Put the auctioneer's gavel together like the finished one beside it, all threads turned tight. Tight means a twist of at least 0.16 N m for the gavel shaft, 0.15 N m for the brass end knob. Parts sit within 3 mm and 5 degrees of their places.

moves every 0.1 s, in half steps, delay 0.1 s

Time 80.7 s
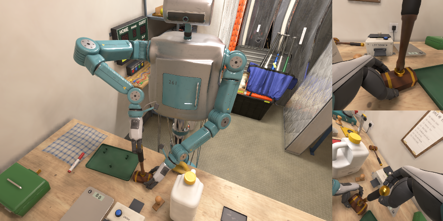C539 R469659382500600500503500400031t515524624i524570625m506570625e413575440 L476723379435574516524500597049t515487624i521423626m504422625e571664432

R499498494500448498500
R499498494500470498500
R498500498500474500500
R500502500500474500500
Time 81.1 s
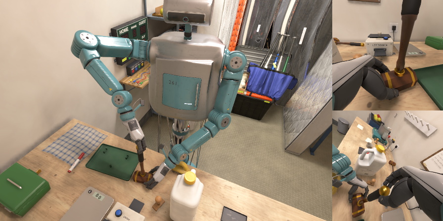C539 R469659382500600500546501411031t515524624i524570625m506570625e413569443 L476723379435574516524500597049t515487624i521423626m504422625e571664432

R500500500500476500500e529468490
R499498496500478500500e509492496
R499500496500476500500e485520503
R500502498500472500500
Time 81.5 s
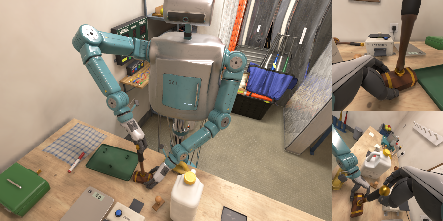C539 R469659381500600500563500423031t515524624i524570625m506570625e418564441 L476723379435574516524500597049t515487624i521423626m504422625e571664432

R502502500500458500500
R500500500500444500500e449616516
R496500499500436500500e472610504
R496502499500424500500
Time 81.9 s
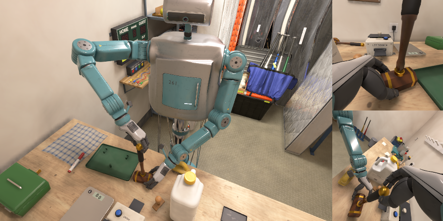C539 R470659381500600500584500445031t515524624i524570625m506570625e408582444 L476723379435574516524500597049t515487624i521423626m504422625e571664432

R500500500500406500500
R504498499500394500500
R504500499500390500500
R502502498498388500500e589514430
